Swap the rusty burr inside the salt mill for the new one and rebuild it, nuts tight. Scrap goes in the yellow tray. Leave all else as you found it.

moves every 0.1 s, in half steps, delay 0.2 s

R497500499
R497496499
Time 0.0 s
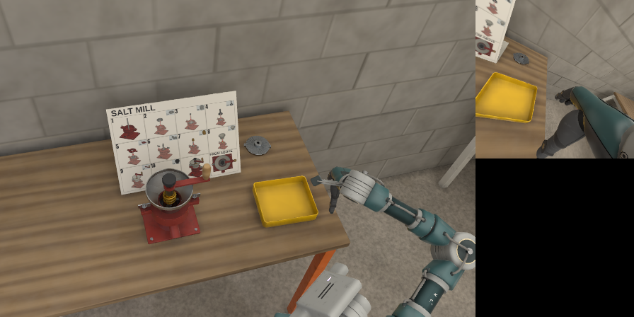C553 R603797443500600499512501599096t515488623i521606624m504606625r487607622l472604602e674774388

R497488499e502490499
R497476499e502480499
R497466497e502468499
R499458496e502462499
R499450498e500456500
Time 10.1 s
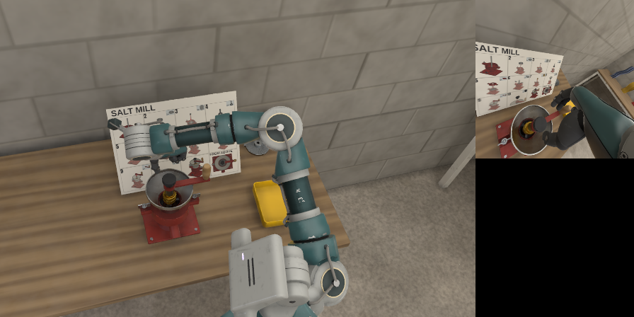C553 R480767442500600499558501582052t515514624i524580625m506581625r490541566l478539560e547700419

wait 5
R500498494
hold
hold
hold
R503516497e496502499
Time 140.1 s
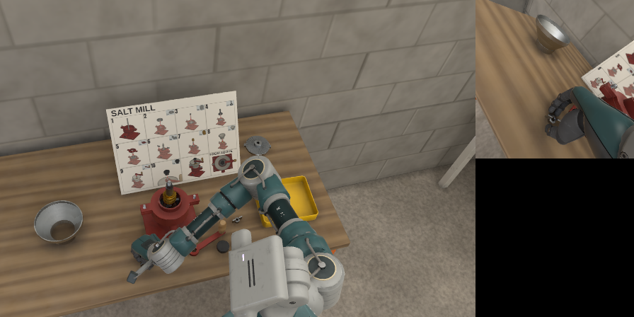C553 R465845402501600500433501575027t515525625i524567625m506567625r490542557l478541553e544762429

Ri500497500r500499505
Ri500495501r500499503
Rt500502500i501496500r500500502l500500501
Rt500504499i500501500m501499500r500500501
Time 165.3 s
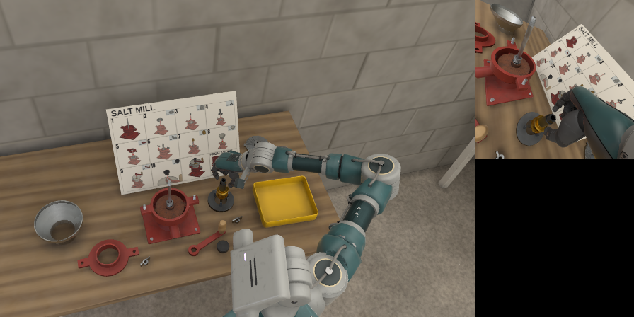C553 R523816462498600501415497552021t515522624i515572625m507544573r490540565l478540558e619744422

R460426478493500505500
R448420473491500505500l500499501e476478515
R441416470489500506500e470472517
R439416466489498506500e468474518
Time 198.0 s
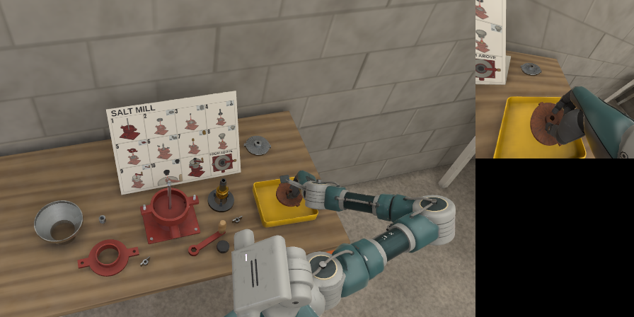C553 R579829462474596510528497596010t516530624i515565625m507545563r490543556l478542551e646743393

R499534498
R499526498
R501518496
R501514496
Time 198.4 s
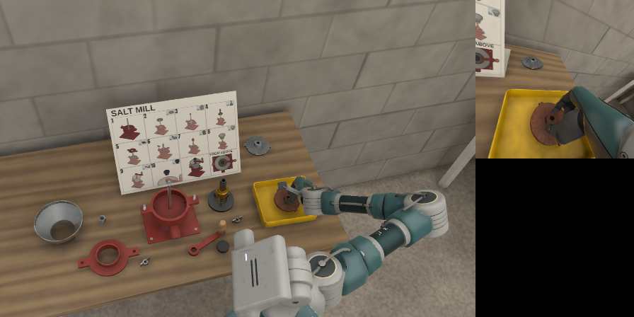C553 R579837463474596510528497596010t516530624i515565625m507545563r490543556l478542551e643744397

R501506497
hold
R499498498
hold
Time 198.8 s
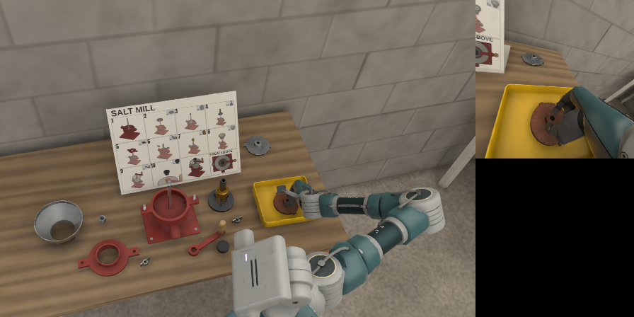C553 R579841463474596510528497596010t516530624i515565625m507545563r490543556l478542551e642745399

R499500498t501529488i505470487
Rt500510497i502489497
Rt500499500i499500500
Rt500499500i499501500
Rt500499500i499502500
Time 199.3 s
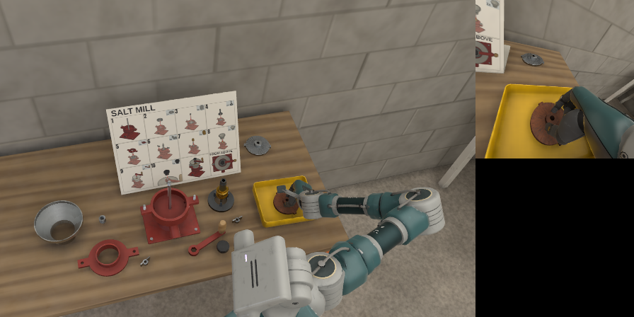C553 R579841463474596511528497596011t516529624i516566625m507545563r490543556l478542551e642745399

Rt500498500i500502500
Rt500493500i500505500m500500502r500499501l500499501
Rt499490500i500508500m500499506r500497503
Rt499490500i500505500m500498507r500498506l501498505
Rt498492500i500501500m499499507l501499504
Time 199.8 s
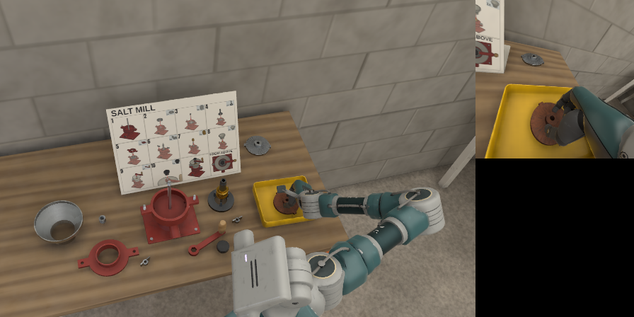C553 R579841463474596510528497596020t516523624i515572626m507544566r490541557l478541552e642745399

R499498498m499500505r500500503
R499482498r500500502l501499503
R498464501m500501502r500500502
R492452520503496501500t500503501r500500502
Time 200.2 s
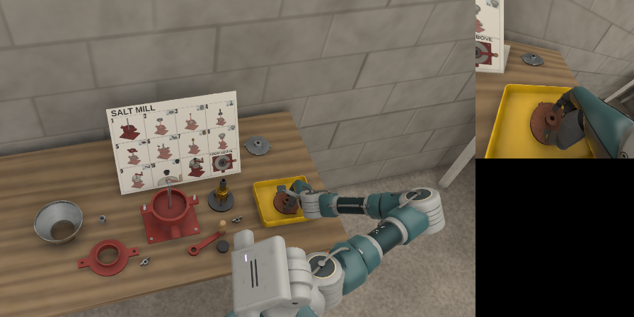C553 R579841463474596510528498596027t515516624i515574626m506543573r490540562l479540556e642745399

R483454542501492502500r500500502l500500502
R475462568500486500500t500504500r500500502
R471470586500482500500
R467480594500482500500
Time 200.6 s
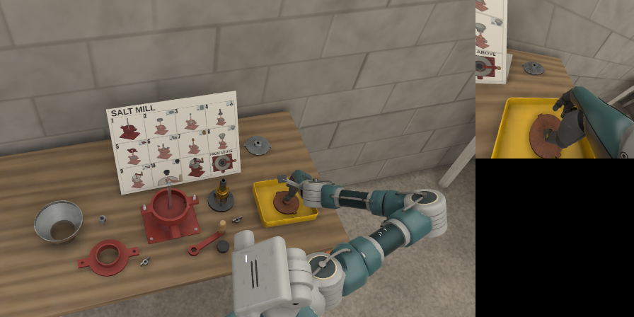C553 R576831471473596509523497597025t515518625i515574626m506544574r490540565l479539559e642745399

R466486597502482499500
R466492597502480499500
R468496596502480499500e443510560
R467500594502482499500e434506561
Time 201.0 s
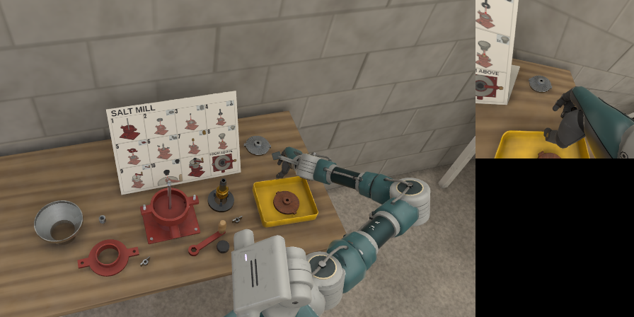C553 R569829491472596505509498600024t515520624i515574626m506544574r490540566l479539559e634748409

R467502594502482499500
R468508592502482499500
R471512588502482499500
R476518576502486499500
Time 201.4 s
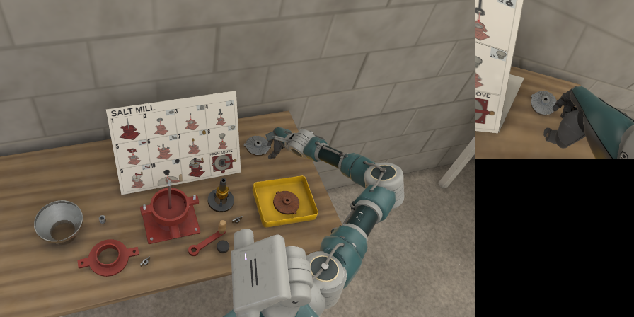C553 R563830509471596501497498600024t515520624i515574626m506544574r490540566l479539559e623749419

R479524562502488499500
R487528536502492499500
R495528510
R501518497
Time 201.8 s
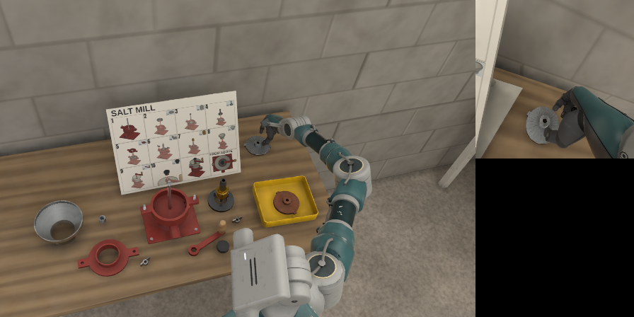C553 R558834524471596498487498599024t515520624i515574626m506544574r490540566l479539559e606756428

hold
hold
hold
hold
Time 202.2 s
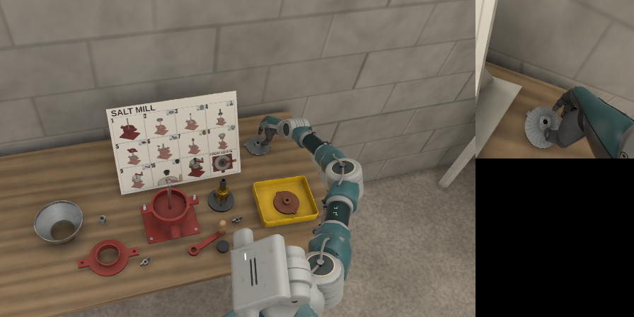C553 R558838525471596499486497599024t515520624i515574626m506544574r490540566l479539559e601760429

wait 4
R498494494
hold
hold
hold
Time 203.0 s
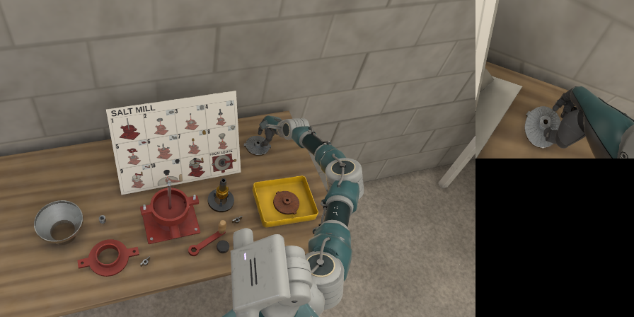C553 R557837525471596499486497599024t515520624i515574626m506544574r490540566l479539559e601760429

R492504490
R486512484
R487518486
R493516492
R496514495
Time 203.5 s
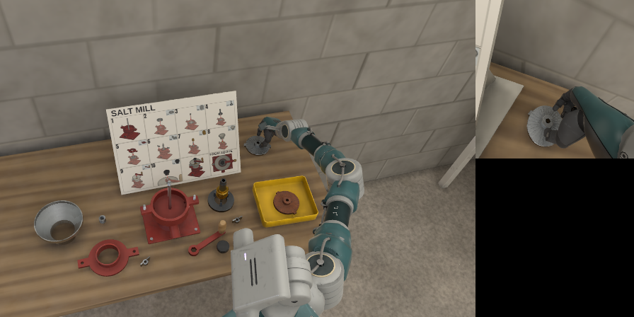C553 R556839524471596499486497599024t515520624i515574626m506544574r490540566l479539559e601760429

R498510494
R498504494
hold
hold
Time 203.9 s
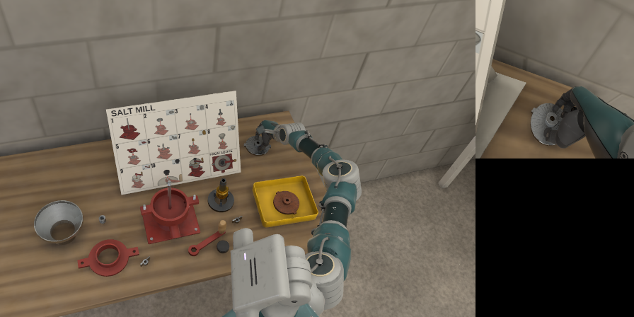C553 R555842524471596499486497599024t515520624i515574626m506544574r490540566l479539559e600762429

hold
R498496494
hold
R499498496
hold
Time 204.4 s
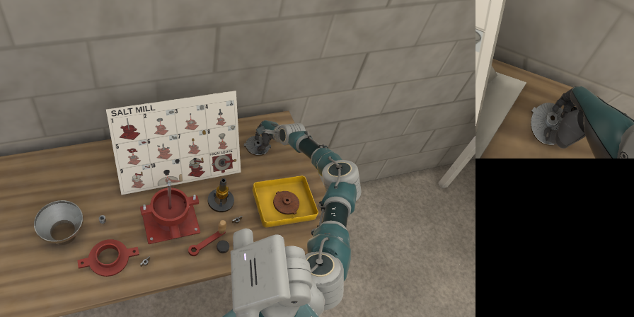C553 R555842523471596499486497599024t515520624i515574626m506544574r490540566l479539559e600762429

Rt500504501i500494500
Rt500504500
Rt500505500i499494500
Rt500506500i500494500
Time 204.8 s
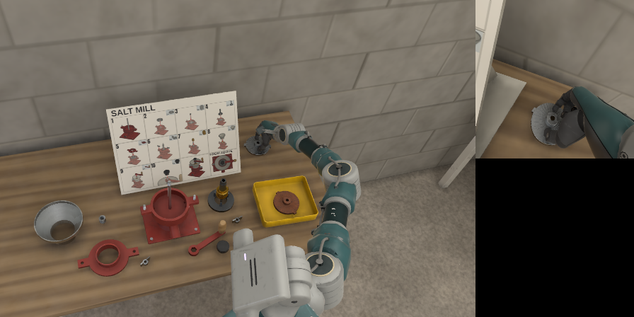C553 R555842523471596499486497599023t515520624i515573626m506544574r490540566l479539559e600762429

Ri500494500
Rt500505500i500499500
Rt500506499
Rt499506500
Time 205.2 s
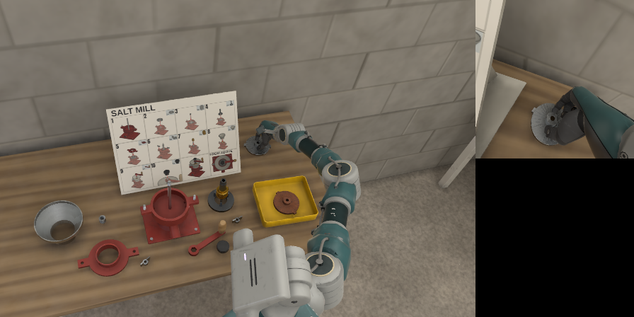C553 R555842524471596499486497599014t515526625i515567626m506544574r490540566l479539559e600762429

Rt500508498i501487497
Rt502522492i505472490m500500497r500501498l500501498
Rt504535484i508460481r500500497
Rt504538481i507459478m500500497l501500497
Rt504538482m500500497r500500497l501500498
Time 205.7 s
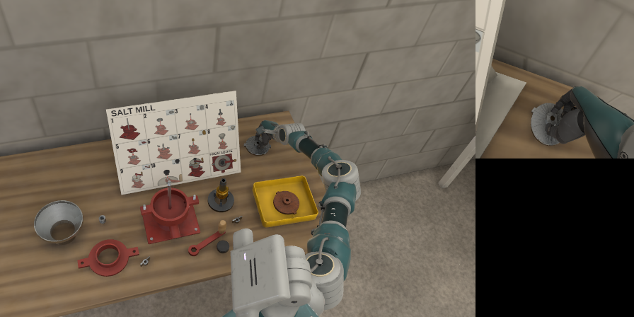C553 R555843524471596499486497599010t516529624i518565626m506544572r490541564l479540558e600762429

Rt505535485i507463482m500500497r500500497l501500498
Rt506538482i508460478m500500497r500500497l500500498
Ri508460479m500500497r500500497l500500498
Rm500500497l500500498
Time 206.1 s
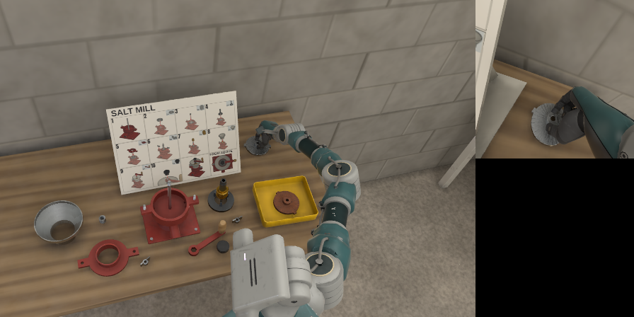C553 R555842524471596499486497599010t514529624i515565626m506544569r491540561l479540555e600762429

R501494496m500500497r500501497l500501498
R501490496
R500482494t505535484i507463481m500500497r499501498l500501498
R498472494t504529488i506468486m500501498r499501499
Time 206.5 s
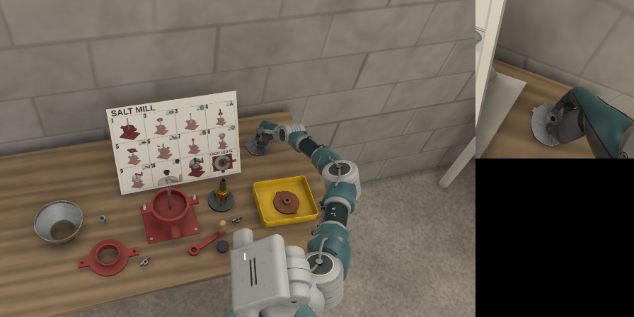C553 R555842523471596499486497599010t515529624i515565626m506544565r491541558l479540553e600762429

R496462495t505533486i507465484l500501499
R498456494t505537483i507462481r500502499
R499444496t505539481i508461479e511470500
R499436496
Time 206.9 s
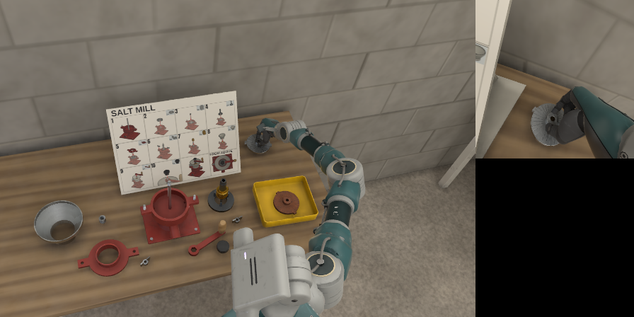C553 R555837523471596499486497599010t516529624i515564626m506545563r490542556l478541551e603758429

R498432494
R499434492t505538482i508460479
R500432494
R499432496
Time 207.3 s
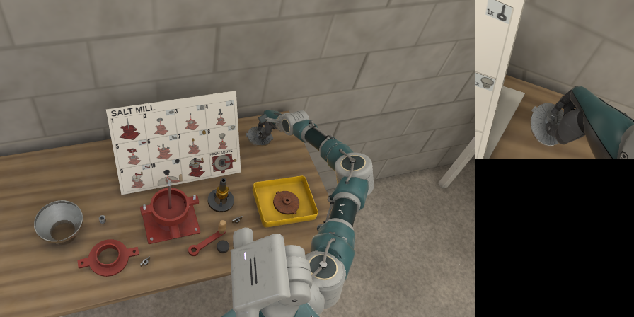C553 R555826523471596499486497599010t516529624i515565626m506545563r490543556l478542551e606753428

R499434496
R498434494
R500434494
R500432494
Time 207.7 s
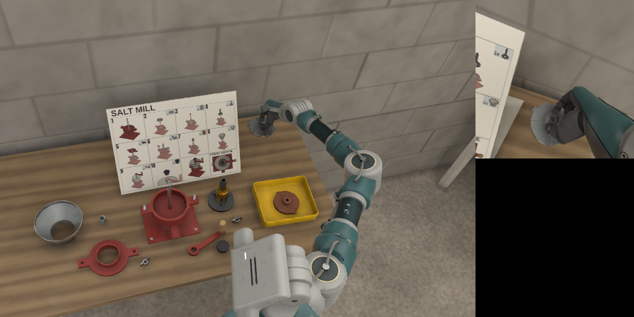C553 R555812523471596499486497599010t517529624i515564626m506545563r490543556l478542551e610747427

R498434494
R495434493
R494434489500498500500e501478497
R490434484e503474497
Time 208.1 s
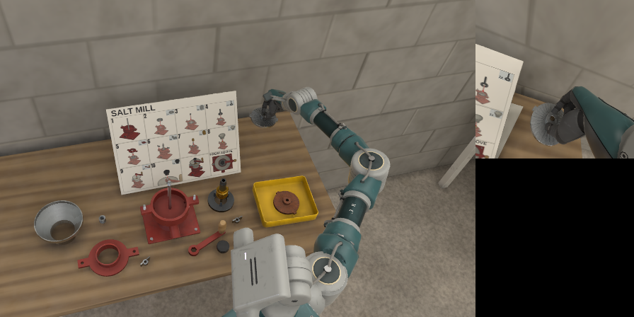C553 R555799523472596499486497599010t517529624i515564626m506545563r490543556l478542551e613744425

R483434474501498502500
R474438462500496500500
R466444452500494500500
R457456443500494500500
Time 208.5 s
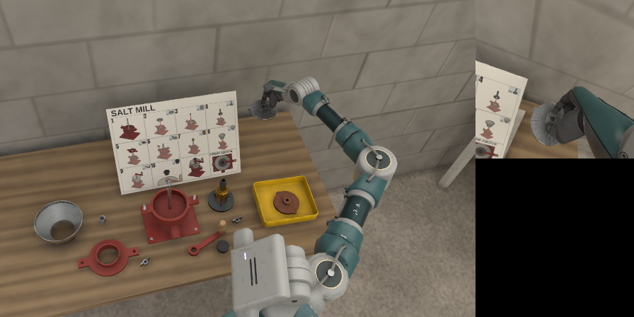C553 R552786519471596499485497599010t517529624i515564626m506545563r490543556l478542551e615739424

R450470435500494500500t503538482
R448480431500492500500
R459490444
R479494471
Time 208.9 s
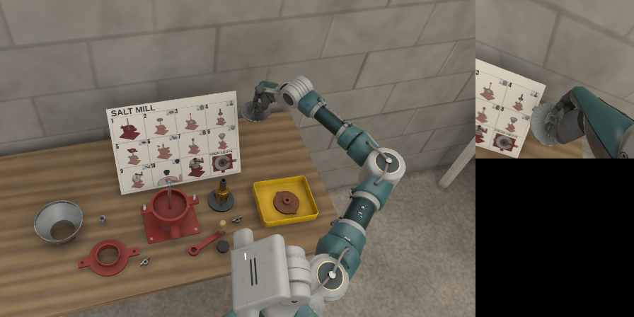C553 R544780508471596498481496598010t517529624i515564626m506545563r490543556l478542551e618738422

R495496491
hold
hold
hold
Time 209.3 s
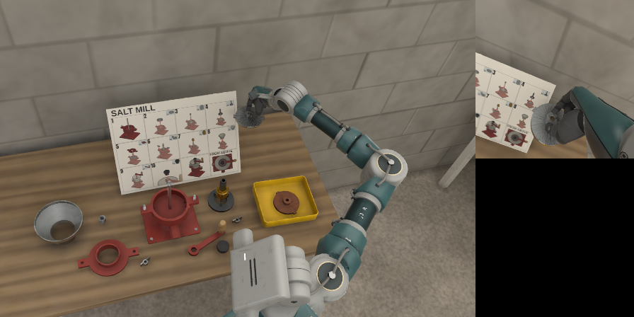C553 R540780503471596497479497598010t516529624i515564626m506545563r490543556l478542551e619738421

R479494469500496500500
R457496443500492500500
R445496428500492500500e500496500
R445496428500494500500e498492501
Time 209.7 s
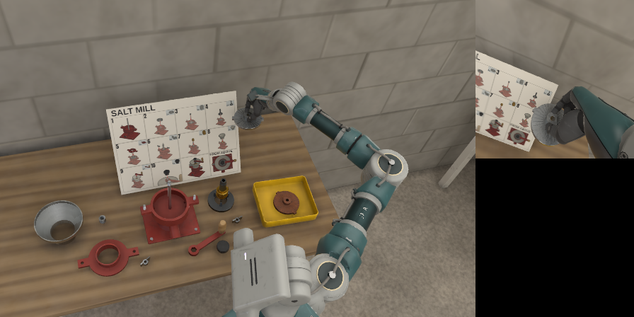C553 R537780500471596497477497597010t516529624i515565626m506545563r490543556l478542551e619738421

R448494429500492500500e498492501
R448496431500492500500
R448496431500492500500
R446498430498492501500
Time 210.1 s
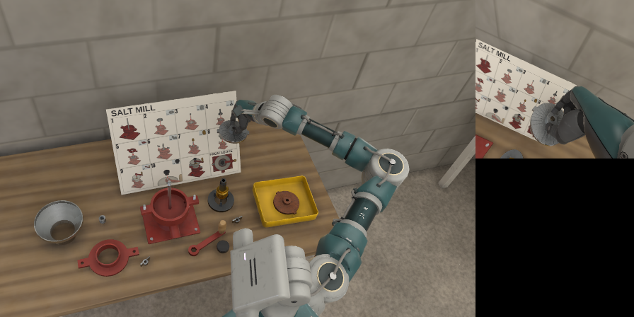C553 R525779484472596495472496596010t516529624i515565626m506545563r490543556l478542551e619737421

R446496430498492501500
R446496430500492500500
R448496431500494500500
R448496429500492500500e475488513
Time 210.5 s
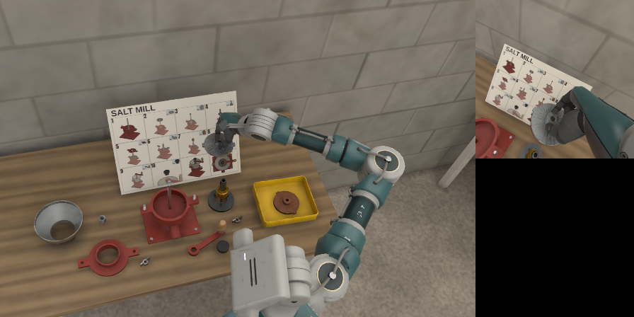C553 R514780470472596493467497594010t516529624i515565626m506545563r490543556l478542551e616737423

R448496431500492500500e473486514
R449496433500492500500e469488515
R454496440500494500500e471492514
R461496448500494500500e470492512
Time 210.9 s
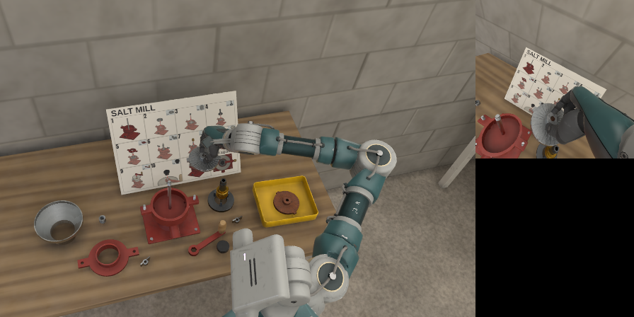C553 R503780456472596492462497592010t516529624i515565626m506545563r490543556l478542551e610734426

R472496461e480496509
R483496474e485496505
R493496486e494498502
R497496492500498500500e500500500
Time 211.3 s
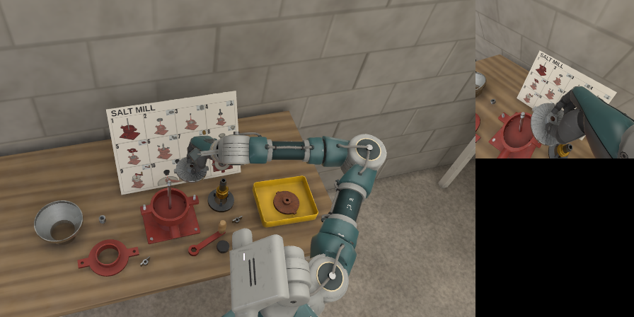C553 R497780448472596491459497591010t516529624i515565626m506545563r490543556l478542551e605733428

Re502500499
hold
hold
hold
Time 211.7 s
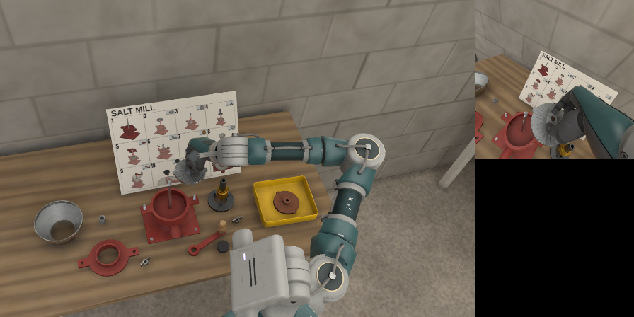C553 R497780447473596491459497591010t516529624i515565626m506545563r490543556l478542551e605733428

hold
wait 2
R499498498
hold
hold
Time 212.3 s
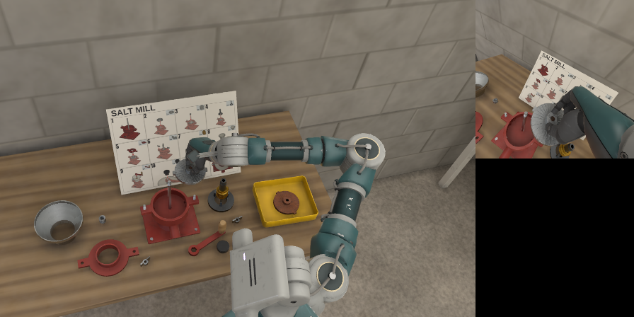C553 R497780448473596491459497591010t516529624i515565626m506545563r490543556l478542551e605733428

R501496497
hold
R499496496
R486496490
R471498485
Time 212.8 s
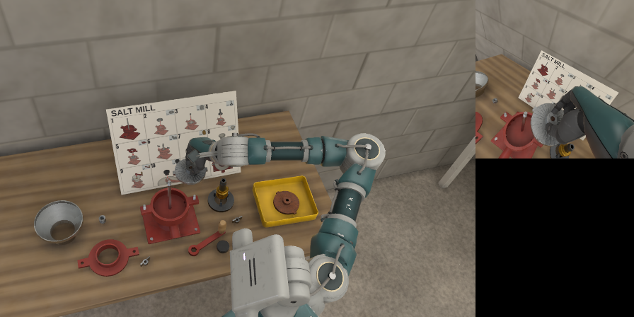C553 R497780448473596491459497591010t516529624i515565626m506545563r490543556l478542551e605733429

R459498480
R457498479
R457498479
R459498480
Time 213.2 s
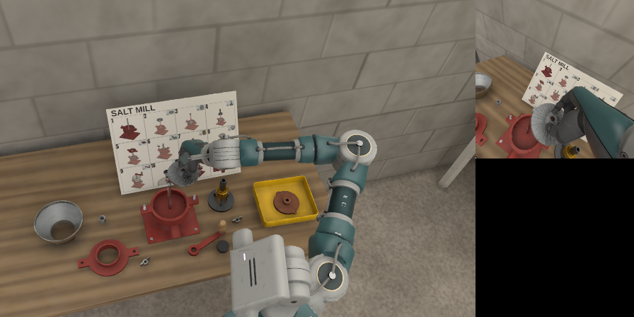C553 R489780445473596491458497591010t516529624i515565626m506545563r490543556l478542551e597732431

R469496483e464490506
R478496486e478490503
hold
R497496497
